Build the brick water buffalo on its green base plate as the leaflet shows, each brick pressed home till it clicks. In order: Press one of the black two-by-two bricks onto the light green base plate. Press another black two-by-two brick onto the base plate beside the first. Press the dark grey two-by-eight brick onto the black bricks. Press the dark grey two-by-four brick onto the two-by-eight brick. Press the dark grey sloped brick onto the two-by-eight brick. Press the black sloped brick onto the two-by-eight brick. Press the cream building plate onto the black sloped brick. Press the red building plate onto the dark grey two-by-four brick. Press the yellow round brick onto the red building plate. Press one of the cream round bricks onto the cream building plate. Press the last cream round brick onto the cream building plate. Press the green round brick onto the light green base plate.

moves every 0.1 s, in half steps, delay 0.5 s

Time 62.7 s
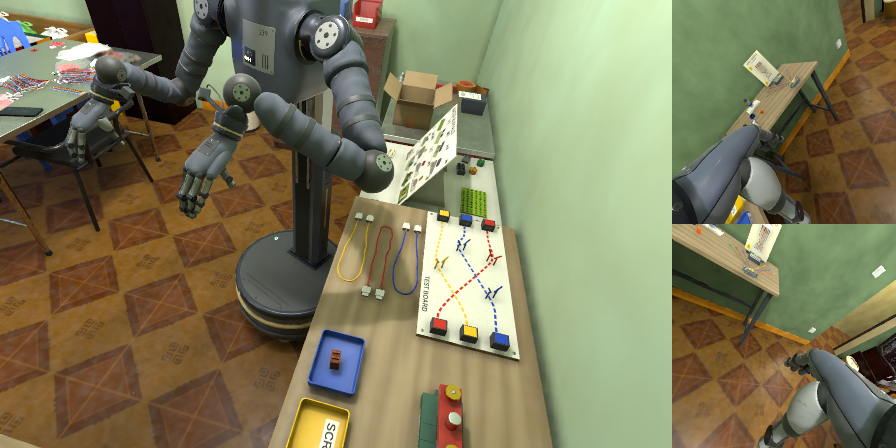C542 R340643480500600500437500422096t515488623i521606624m504606625r487607622l472604602e372635566 L438620405500600500563500578096t515512623i521394624m504394625r487393622l472396602e525609419

hold
hold
hold
hold
hold
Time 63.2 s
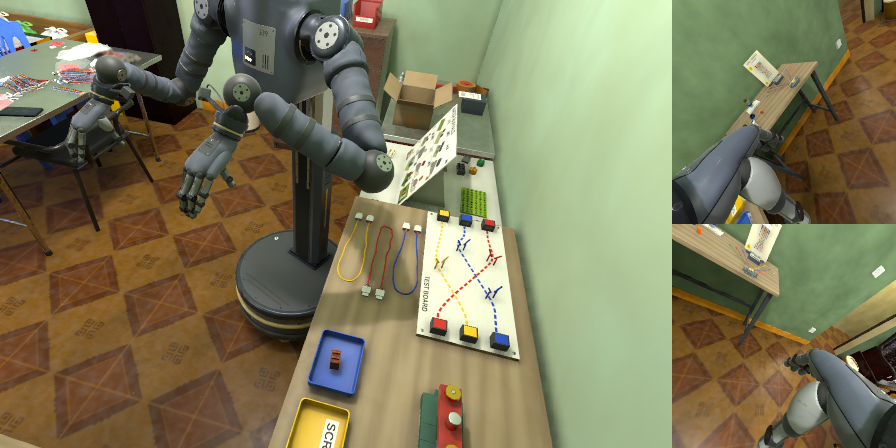C542 R340643480500600500437500422096t515488623i521606624m504606625r487607622l472604602e373635566 L438620405500600500563500578096t515512623i521394624m504394625r487393622l472396602e525609419

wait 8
B500500502
B500500506
B500500510
B500500508
hold
hold
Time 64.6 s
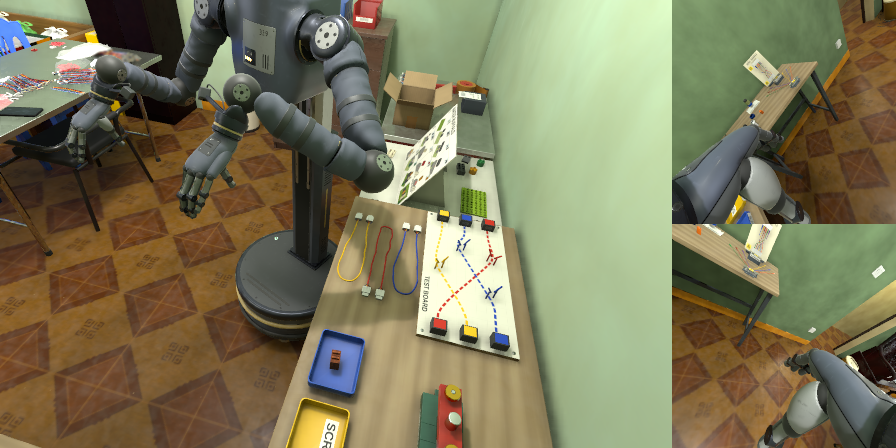C542 R340643480500600500437500422096t515488623i521606624m504606625r487607622l472604602e372635566 L438620405500600500563500578096t515512623i521394624m504394625r487393622l472396602e525609419

hold
hold
hold
hold
hold
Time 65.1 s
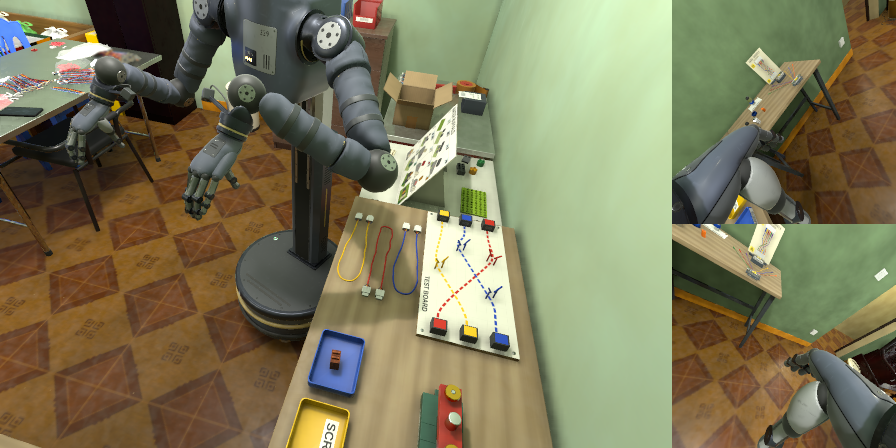C542 R341643477500600500439500421096t515488623i521606624m504606625r487607622l472604602e372635564 L441620404500600500561500579096t515512623i521394624m504394625r487393622l472396602e528609420

hold
hold
hold
hold
hold
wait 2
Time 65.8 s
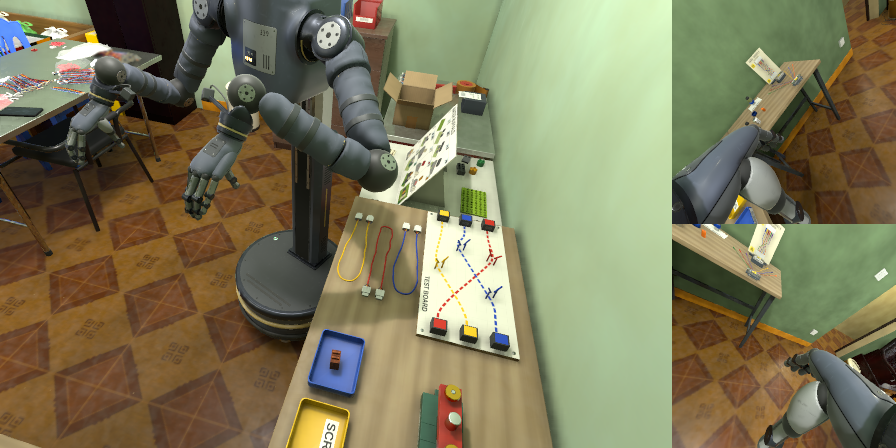C542 R341643477500600500439500421096t515488623i521606624m504606625r487607622l472604602e372635564 L441620405500600500561500579096t515512623i521394624m504394625r487393622l472396602e528609420

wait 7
B504500495
B515500481
B531499461
R490506497 L489504495 B543498450
B547498448
B543499452
B531499464
B515500481
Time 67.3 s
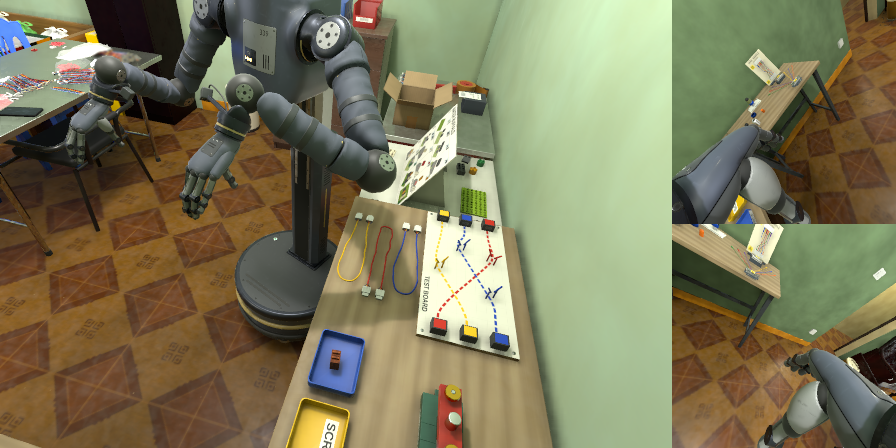C542 R340643479499600500437499422096t515488623i521606624m504606625r487607622l472604602e371635565 L438620404500600500563500578096t515512623i521394624m504394625r487393622l472396602e524609417

R511492506 L513494507 B502500502
L513494504 B496500519
B494500534
R500500494 L501502496 B492500548
R500502494 B491500560
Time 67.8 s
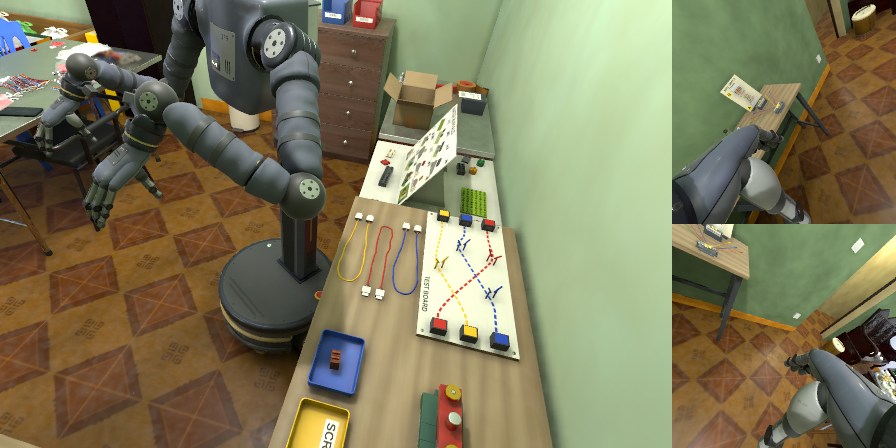C542 R314644487501600500424501435096t515488623i521606624m504606625r487607622l472604602e363635566 L396621395501600501576499565096t515512623i521394624m504394625r488393622l472396602e485610393

L503500500 B490500567
B490500570
R503498501 L504498502 B490500569
B491500563
L497500499 B492500552
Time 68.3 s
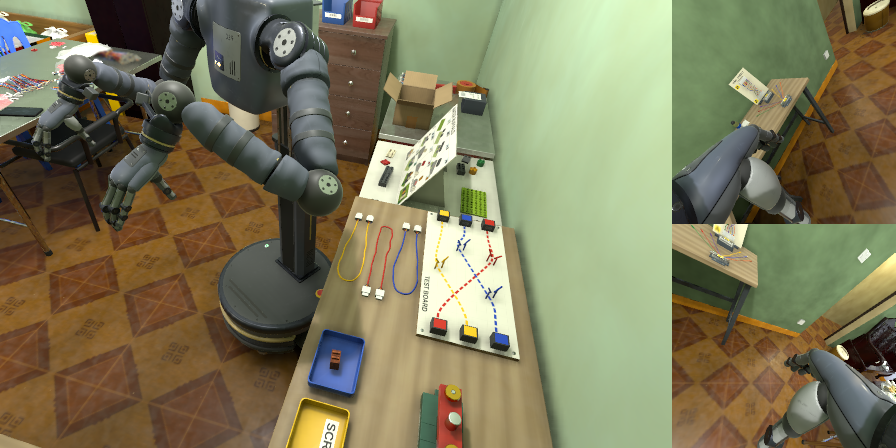C542 R322644472500600500432500427096t515488623i521606624m504606625r487607622l472604602e359635555 L414621392500600500568499573096t515512623i521394624m504394625r487393622l472396602e506609402

B495500539
R496500502 B497500523
R496500502 L496500500
R494502502 B499500500
B498500499
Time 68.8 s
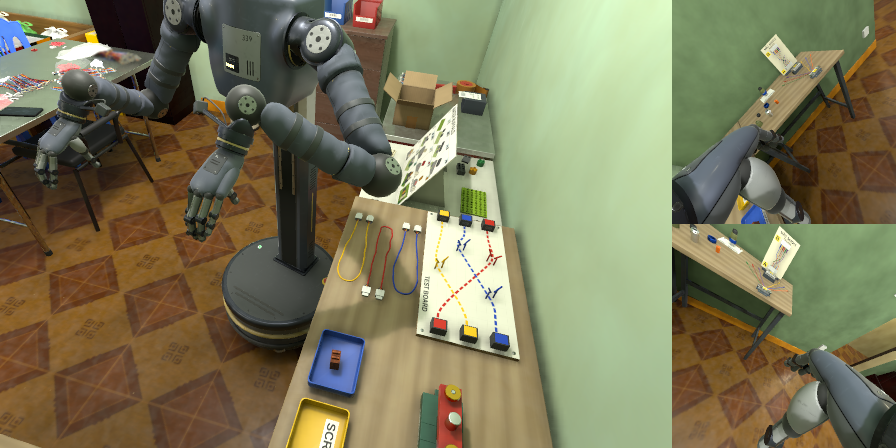C542 R339643447500600500450500413096t515488623i521606624m504606625r487607622l472604602e357635538 L448620390500600500550500587096t515512623i521394624m504394625r487393622l472396602e531609418

B497500499
B495500500
R503498501 B494500500
B493500500
B492500500
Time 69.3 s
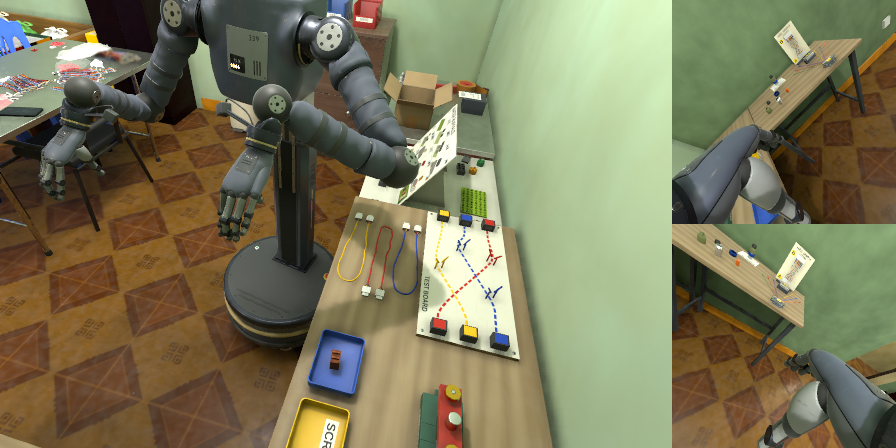C542 R345643440500600500457500410096t515488623i521606624m504606625r487607622l472604602e356635532 L458621391500600500543500590096t515512623i521394624m504394625r487393622l472396602e540609425

L498500501 B491500500
B491500500
B490500500
B490500500
B489500499
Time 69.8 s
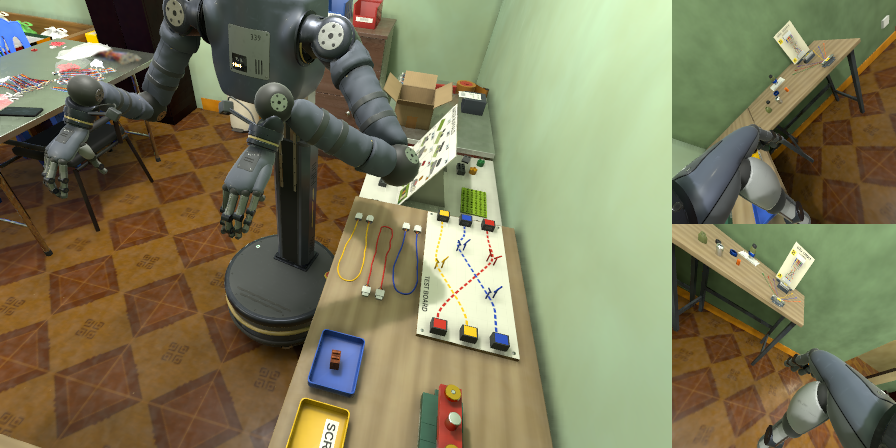C542 R346643443500600500457500410096t515488623i521606624m504606625r487607622l472604602e357635534 L459620393500600500543500590096t515512623i521394624m504394625r487393622l472396602e541609427

B489500499
B489500500
B490500500
B490500500
B490500500
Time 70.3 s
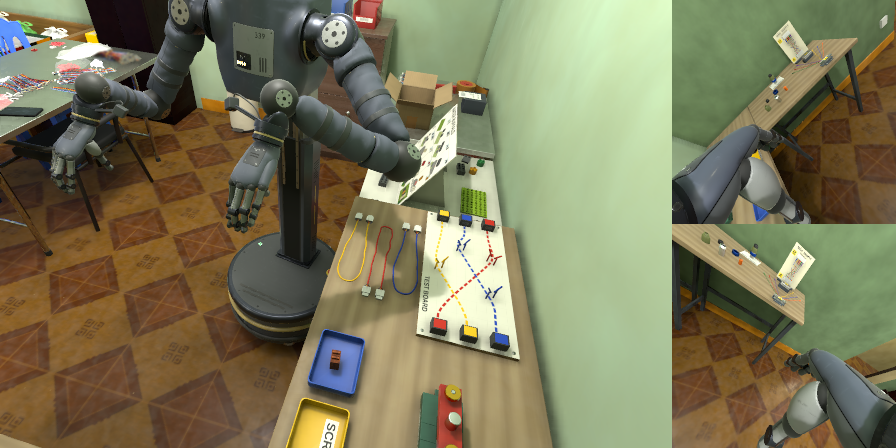C542 R349643447500600500457500410096t515488623i521606624m504606625r487607622l472604602e360635539 L461621398500600500543500590096t515512623i521394624m504394625r487393622l472396602e543609432

B491500500
B492500500
B493500500
B493500500
B495500500
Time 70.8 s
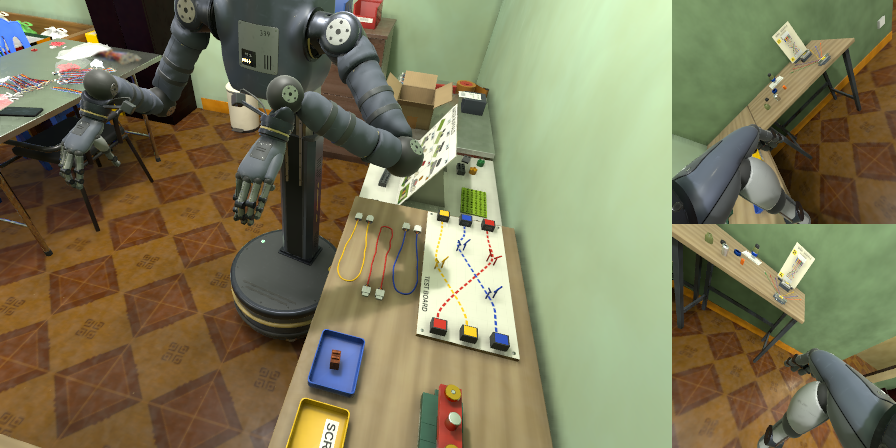C542 R351643452500600500457500410096t515488623i521606624m504606625r487607622l472604602e362635544 L464620403500600500543500590096t515512623i521394624m504394625r487393622l472396602e545609437

B496500500
B497500500
hold
hold
hold
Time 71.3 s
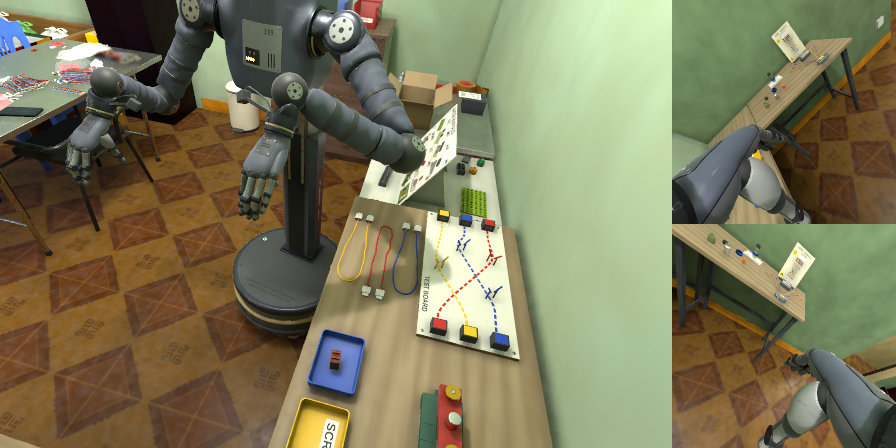C542 R353643456500600500457500410096t515488623i521606624m504606625r487607622l472604602e364635548 L465621407500600500543500590096t515512623i521394624m504394625r487393622l472396602e547609441

hold
hold
hold
hold
hold
